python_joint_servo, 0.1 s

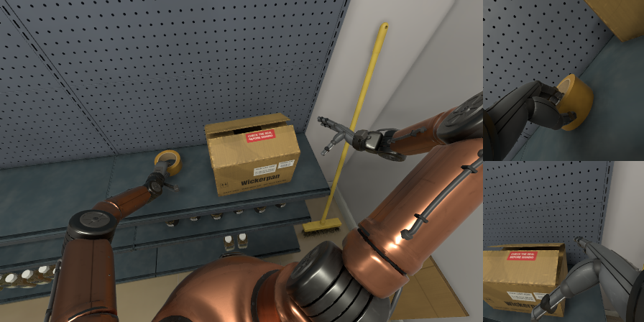R joints 66 33 8 101 -109 -52 101, 415 -452 325, 33 75 -58, 92 -39 2, 81, tips 15 -25 97, 22 121 81, 3 128 86, -15 122 82. L joints 23 100 27 51 -32 -20 -34, 689 86 37, 40 -13 -91, -87 27 -42, 15, tips 14 -27 104, 18 -56 105, 4 -53 105, -10 -59 102. Torso joints 375. Camera 49 -27 875, 55 -21 -81, -36 -93 0
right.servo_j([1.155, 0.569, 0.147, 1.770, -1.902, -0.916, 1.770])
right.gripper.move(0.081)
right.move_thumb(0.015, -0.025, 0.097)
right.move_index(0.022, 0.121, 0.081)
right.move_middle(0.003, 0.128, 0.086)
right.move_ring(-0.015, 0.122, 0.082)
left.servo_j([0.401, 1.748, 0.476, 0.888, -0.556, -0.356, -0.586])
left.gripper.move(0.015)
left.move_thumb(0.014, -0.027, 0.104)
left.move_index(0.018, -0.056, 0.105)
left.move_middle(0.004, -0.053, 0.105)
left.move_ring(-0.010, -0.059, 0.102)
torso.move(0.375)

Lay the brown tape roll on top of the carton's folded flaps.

right.move_thumb(0.014, -0.027, 0.095)
right.move_middle(0.003, 0.128, 0.085)
left.servo_j([0.395, 1.679, 0.447, 0.979, -0.490, -0.380, -0.613])
left.gripper.move(0.000)
left.move_thumb(0.015, -0.049, 0.095)
left.move_index(0.017, -0.044, 0.101)
left.move_middle(0.004, -0.043, 0.101)
left.move_ring(-0.010, -0.058, 0.101)
